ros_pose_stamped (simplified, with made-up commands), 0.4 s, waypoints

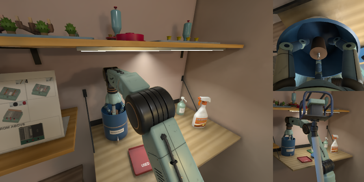R 531 -190 138, 0 -1 -100, -94 -34 0, 57, tips 0 -36 146, 32 18 146, -32 19 147. Base. Head -50 22. Camera 81 139 510, 60 -71 -37, -77 -64 0
pose: {position: {x: 0.5309, y: -0.1899, z: 0.1381}, orientation: {x: 0.819, y: -0.574, z: 0.003, w: 0.002}}
gripper: {position: 0.0572}
thumb: {thumb_x: 0.0000, thumb_y: -0.0362, thumb_z: 0.1462}
index: {index_x: 0.0320, index_y: 0.0182, index_z: 0.1465}
middle: {middle_x: -0.0316, middle_y: 0.0187, middle_z: 0.1467}
base: {forward: 0.0000, left: 0.0000, turn_left: 0.000}
head: {pan: -0.872, tilt: 0.382}

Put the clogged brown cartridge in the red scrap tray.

pose: {position: {x: 0.5310, y: -0.1897, z: 0.1384}, orientation: {x: 0.819, y: -0.574, z: 0.003, w: 0.002}}
gripper: {position: 0.0308}
thumb: {thumb_x: 0.0000, thumb_y: -0.0227, thumb_z: 0.1462}
index: {index_x: 0.0201, index_y: 0.0111, index_z: 0.1466}
middle: {middle_x: -0.0188, middle_y: 0.0116, middle_z: 0.1468}
base: {forward: 0.0001, left: 0.0000, turn_left: 0.000}
